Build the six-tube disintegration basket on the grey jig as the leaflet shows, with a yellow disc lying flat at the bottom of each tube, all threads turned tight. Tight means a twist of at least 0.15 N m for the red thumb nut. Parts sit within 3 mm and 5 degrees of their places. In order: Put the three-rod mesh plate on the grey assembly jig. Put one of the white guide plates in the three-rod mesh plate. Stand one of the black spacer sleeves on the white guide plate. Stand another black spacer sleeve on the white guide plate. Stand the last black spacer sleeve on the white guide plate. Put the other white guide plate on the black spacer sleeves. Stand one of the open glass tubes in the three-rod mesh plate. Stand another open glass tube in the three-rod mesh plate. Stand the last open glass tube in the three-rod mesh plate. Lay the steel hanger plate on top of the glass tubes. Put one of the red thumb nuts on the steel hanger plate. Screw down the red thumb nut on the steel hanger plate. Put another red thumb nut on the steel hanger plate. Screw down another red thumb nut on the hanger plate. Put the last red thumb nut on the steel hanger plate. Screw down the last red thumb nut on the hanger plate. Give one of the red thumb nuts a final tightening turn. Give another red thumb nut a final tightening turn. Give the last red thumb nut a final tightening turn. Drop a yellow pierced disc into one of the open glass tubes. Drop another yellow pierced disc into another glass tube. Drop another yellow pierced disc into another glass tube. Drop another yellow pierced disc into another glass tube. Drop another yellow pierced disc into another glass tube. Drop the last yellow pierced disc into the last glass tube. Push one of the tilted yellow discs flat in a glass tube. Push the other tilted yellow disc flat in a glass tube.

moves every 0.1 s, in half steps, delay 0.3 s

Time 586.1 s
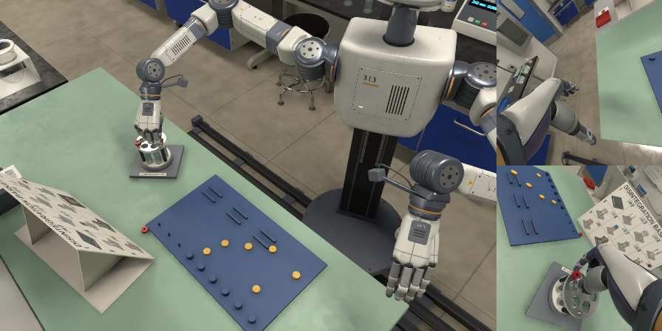C548 R415723480499600499487499401004t510533625i519560626m507545570r490541562l478541556e472656561 L564697350500600500537500593096t515512623i521394624m504394625r487393622l472396602e649683380

Rt503498499i500503500
Rt502496500i499505500
Rt499497500i501503500
Rt493499500i506501500
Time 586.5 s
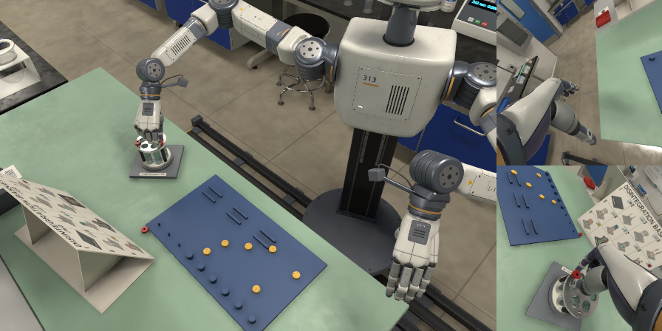C548 R415723480499600499487499401007t515531625i515561626m507545570r490541562l478541556e472656561 L564697350500600500537500593096t515512623i521394624m504394625r487393622l472396602e649683380

Rt488503500i511497500
Rt487506500i512494500
Rt492508499i507493499
Rt501509499i500492498
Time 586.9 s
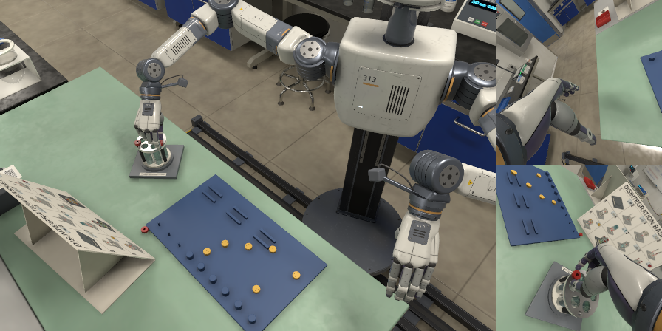C548 R415723480499600499487499401011t512528624i519564626m507545570r490541562l478541556e472656561 L564697350500600500537500593096t515512623i521394624m504394625r487393622l472396602e649683380

Rt508512499i495489497
Rt510512499i494488497
Rt510507499i495492497
R500502500t510507499
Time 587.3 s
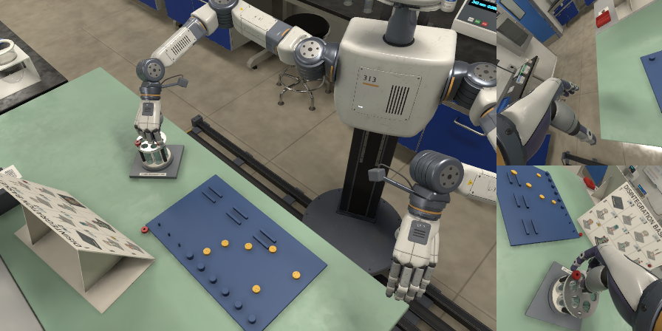C548 R415723480499600499487499401000t503537624i528556625m507545570r490541562l478541556e472656561 L564697350500600500537500593096t515512623i521394624m504394625r487393622l472396602e649683380

Rt511508498i496492496
Rt511509497i495491496
Rt512509496
Rt512510496i496490496
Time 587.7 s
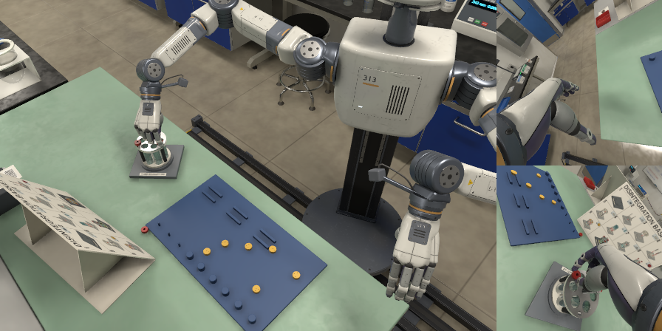C548 R415723480499600499487499401000t505536625i524557625m507545570r490541562l478541556e472656561 L564697350500600500537500593096t515512623i521394624m504394625r487393622l472396602e649683380

Rt511512496i496489496
Rt510513496
hold
Rt504499500i500502500
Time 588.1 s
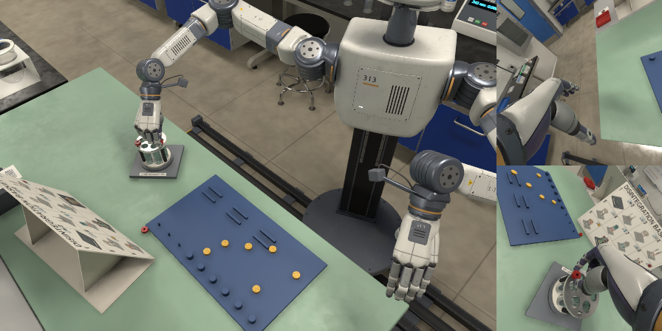C548 R415723480499600499487499401004t510532624i519559626m507545570r490541562l478541556e472656561 L564697350500600500537500593096t515512623i521394624m504394625r487393622l472396602e649683380

Rt502496500i499505500
Rt501496500
Rt496498500i504502500
Rt490501500i510499500
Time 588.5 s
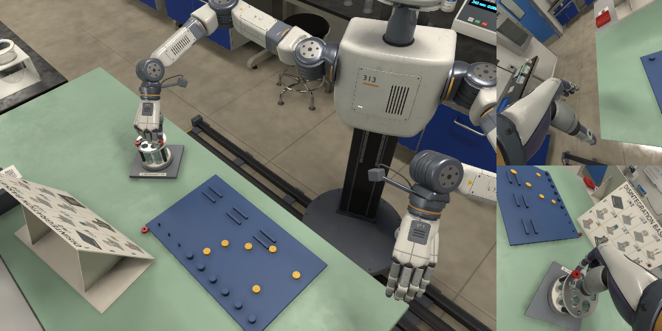C548 R415723480499600499487499401007t515531624i515562626m507545570r490541562l478541556e472656561 L564697350500600500537500593096t515512623i521394624m504394625r487393622l472396602e649683380

Rt487505500i513495500
Rt490507499i509493499
Rt497509499i502492499
Rt505511499i496490498
